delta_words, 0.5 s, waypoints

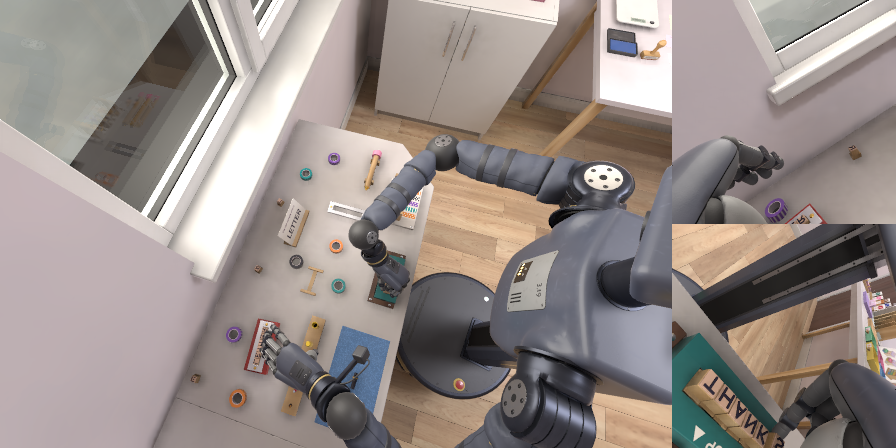R 129 893 157, -12 91 -40, 94 -2 -33, 4, tips 15 32 124, 16 57 125, 6 45 63, -10 43 56, -22 42 51. L -118 787 15, -22 91 36, 83 37 -42, 96, tips 15 12 123, 21 -106 124, 4 -106 125, -13 -107 122, -28 -104 102. Base. Camera 1720, -2 93 37, 100 2 0

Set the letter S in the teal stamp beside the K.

R left 1 down 8 cw 1 close 4t501511497i502490496m500499500r500500500l500500500 L tipaway 0 B500500501
